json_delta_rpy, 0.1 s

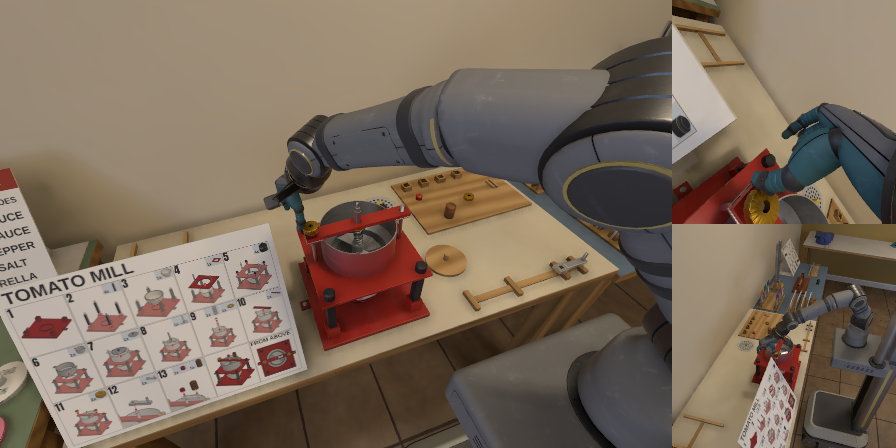R 508 331 1013, 0 0 -100, 97 25 0, 36, tips 18 7 104, 12 74 105, 5 36 62. Base. Camera 41 370 1409, 71 -18 -68, -30 -95 -6

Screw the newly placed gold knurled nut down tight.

{"arm": {"position": {"x": -2.1, "y": -4.9, "z": 0.0}, "grip": 0.40}}
